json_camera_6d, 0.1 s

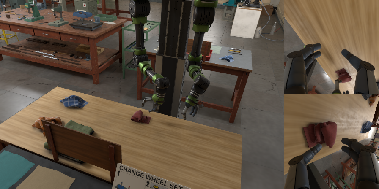R 35 95 1592, -67 55 50, -72 -66 -23, 51, tips 0 -34 145, 12 33 146, -12 33 147. L 301 138 1421, -3 85 53, -78 31 -54, 52, tips 0 35 145, 12 -34 146, -12 -35 146. Base. Camera 1832, 3 -85 -53
{"right": {"position": [0.035, 0.095, 1.592], "rotation": [-0.201, 0.513, -0.835, -0.716, -0.658, -0.232], "gripper": 0.051, "thumb": [0.000, -0.034, 0.145], "index": [0.012, 0.033, 0.146], "middle": [-0.012, 0.033, 0.147]}, "left": {"position": [0.301, 0.138, 1.421], "rotation": [0.621, 0.434, -0.652, -0.783, 0.309, -0.540], "gripper": 0.052, "thumb": [0.000, 0.035, 0.145], "index": [0.012, -0.034, 0.146], "middle": [-0.012, -0.035, 0.146]}, "base": [0.000, 0.000, 0.000]}

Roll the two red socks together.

{"right": {"position": [0.029, 0.094, 1.594], "rotation": [-0.202, 0.511, -0.836, -0.823, -0.551, -0.138], "gripper": 0.050, "thumb": [0.000, -0.035, 0.145], "index": [0.012, 0.033, 0.146], "middle": [-0.012, 0.034, 0.147]}, "left": {"position": [0.301, 0.138, 1.420], "rotation": [0.621, 0.434, -0.653, -0.783, 0.309, -0.540], "gripper": 0.052, "thumb": [0.000, 0.035, 0.146], "index": [0.012, -0.034, 0.146], "middle": [-0.012, -0.035, 0.146]}, "base": [0.000, 0.000, 0.000]}
